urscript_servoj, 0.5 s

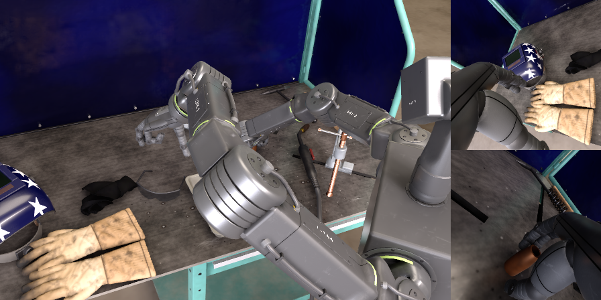R joints 80 48 -128 55 -120 67 -55, 521 -577 910, -1 -19 -98, -8 -98 19, 40, tips 13 13 104, 20 66 105, 5 66 105, -8 34 56, -18 33 50. L joints 132 13 -113 86 97 -69 71, 560 -10 1308, 0 0 -100, -100 0 0, 81, tips 13 11 103, 20 -89 104, 6 -90 105, -8 -34 56, -18 -33 50. Torso joints 843. Camera 180 677 1913, 26 -74 -62, -93 -37 5
servoj([1.3935, 0.8408, -2.2265, 0.9664, -2.0889, 1.1779, -0.9594]) # right
rq_move(129) # right
set_thumb([0.013, 0.013, 0.104]) # right
set_index([0.020, 0.066, 0.105]) # right
set_middle([0.005, 0.066, 0.105]) # right
set_ring([-0.008, 0.034, 0.056]) # right
set_little([-0.018, 0.033, 0.050]) # right
servoj([2.3022, 0.2259, -1.9715, 1.5054, 1.6854, -1.1979, 1.2414]) # left
rq_move(0) # left
set_thumb([0.013, 0.011, 0.103]) # left
set_index([0.020, -0.089, 0.104]) # left
set_middle([0.006, -0.090, 0.105]) # left
set_ring([-0.008, -0.034, 0.056]) # left
set_little([-0.018, -0.033, 0.050]) # left
set_torso([0.843])

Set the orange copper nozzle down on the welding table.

servoj([1.3825, 0.8289, -2.2210, 0.9379, -2.0759, 1.1749, -0.9697]) # right
rq_move(191) # right
set_thumb([0.013, 0.025, 0.104]) # right
set_index([0.020, 0.054, 0.105]) # right
set_middle([0.005, 0.056, 0.105]) # right
set_ring([-0.008, 0.034, 0.055]) # right
set_thumb([0.013, 0.010, 0.103]) # left
set_index([0.019, -0.089, 0.104]) # left
set_ring([-0.009, -0.034, 0.056]) # left
set_little([-0.017, -0.033, 0.050]) # left
